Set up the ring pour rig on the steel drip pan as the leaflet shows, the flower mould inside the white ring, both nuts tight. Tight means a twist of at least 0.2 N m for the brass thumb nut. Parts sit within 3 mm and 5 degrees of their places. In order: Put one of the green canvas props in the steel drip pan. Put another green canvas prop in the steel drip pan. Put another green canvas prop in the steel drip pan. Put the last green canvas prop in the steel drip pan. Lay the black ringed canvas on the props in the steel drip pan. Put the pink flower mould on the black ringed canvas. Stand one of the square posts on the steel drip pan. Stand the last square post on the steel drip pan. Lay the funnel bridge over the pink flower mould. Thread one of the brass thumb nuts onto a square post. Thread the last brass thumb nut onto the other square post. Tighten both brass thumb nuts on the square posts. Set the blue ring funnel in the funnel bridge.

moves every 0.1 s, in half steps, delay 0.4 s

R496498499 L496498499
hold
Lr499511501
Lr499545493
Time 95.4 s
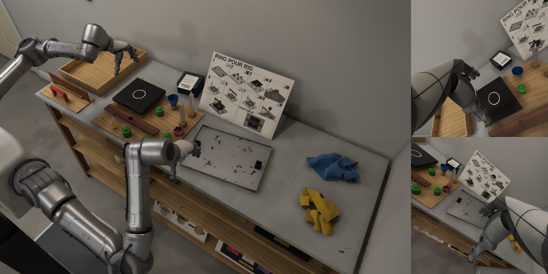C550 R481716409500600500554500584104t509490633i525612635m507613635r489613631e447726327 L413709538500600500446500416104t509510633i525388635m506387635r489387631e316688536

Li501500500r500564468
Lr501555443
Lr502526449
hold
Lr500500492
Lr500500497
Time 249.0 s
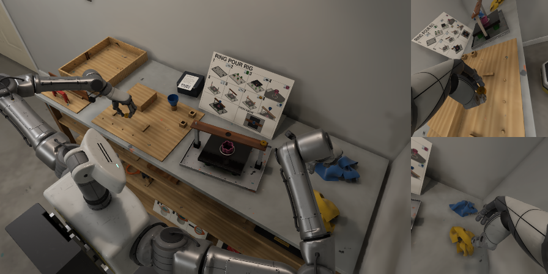C550 R593706401501600500581499559041t514522634i525580635m506580635r489543571e569695306 L407761514499600499400499494018t516464633i525430635m507430635r489453560e317681465

R444532578502478501500 L563472506502462499500
R446532578502478501500 L562474501502462499500
R446532578502478501500 L561474499502462499500
R445532576502478501500 L560474494501462498500
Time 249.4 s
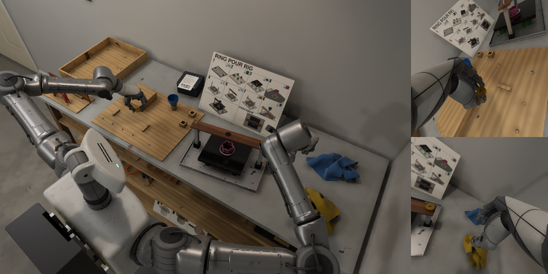C550 R581713419501600500570500572041t514522634i525580635m506579635r489543571e573701320 L421755518499600498406499465018t516464633i525431635m507430635r489453560e322683471

R450530571502480501500 L560474488501462498500
R458530561500482500500 L559472484500462500500
R474530534 L558472479500462500500
R489528509502496501500 L557474475502462501500
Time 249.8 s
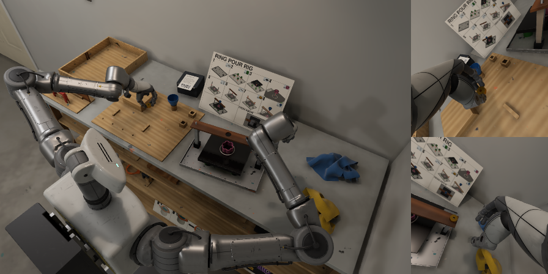C550 R569720436501600500557500582041t514522634i525580635m506579635r489543571e574706336 L435750519500600499420499440018t516464633i525431635m507430635r489453560e330684479

R499516498 L557474469502462501500
L556472464500462500500
L555474460500462500500e594484529
L554474457499462502500
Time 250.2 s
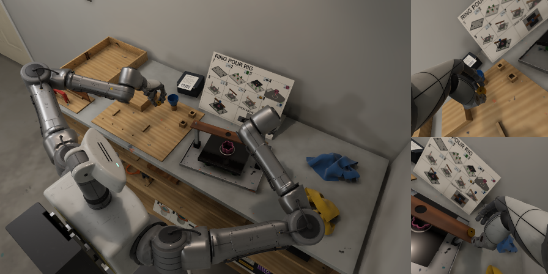C550 R560727450501600499546500589041t514522634i525580635m506579635r489543571e572711348 L448745517501600498440499420018t516464633i525431635m507430635r489453560e342685487

L553474453499462502500
L552474450499462502500t502488496i499506499
L551476446499462502500
L552476444499462502500e612470495
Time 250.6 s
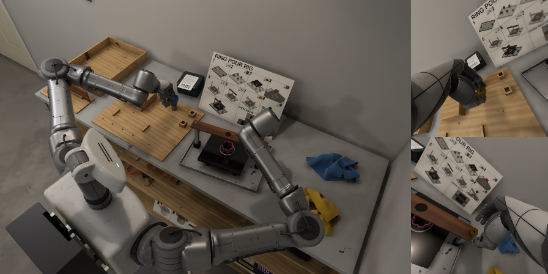C550 R560730450500600500545500589041t514522634i525580635m506579635r489543571e572713347 L460739510502600499466500406018t516464633i525431635m507430635r489453560e360683494

L552474444499462502500e607450481
L552474442499462502500e603434467
L552472442500462500500e601426454
L549472445498464499500e593426444
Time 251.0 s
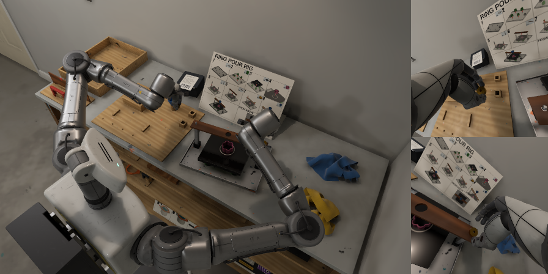C550 R560730450500600500546500589041t514522634i525580635m506579635r489543571e572713347 L471734500502600499495499400017t516464633i525430636m507430635r489453560e382679497

L546474449498464501500e587430436
L542480454500468500500e579440435
L527498470500480500500e553460453
L510516488500492500500e529488479
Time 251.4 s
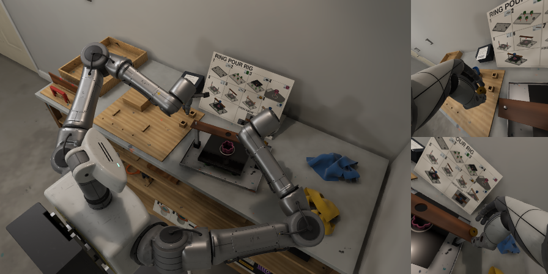C550 R560730450500600500546500589041t514522634i525580635m506579635r489543571e572712347 L483729488502600499524499403017t516464633i525430636m507430635r489453560e404665490

L498516499
hold
hold
hold
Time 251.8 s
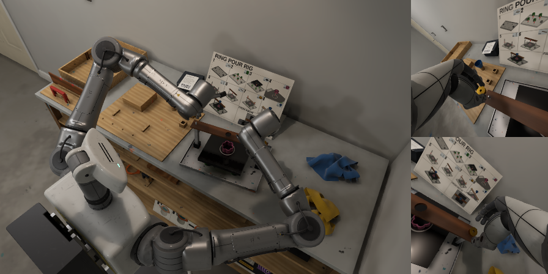C550 R560730449500600500546500589041t514522634i525580635m506579635r489543571e572712347 L493726479502600499545498411017t516464633i525430636m507430635r489453560e419652478

L497498497
hold
R498498499
hold
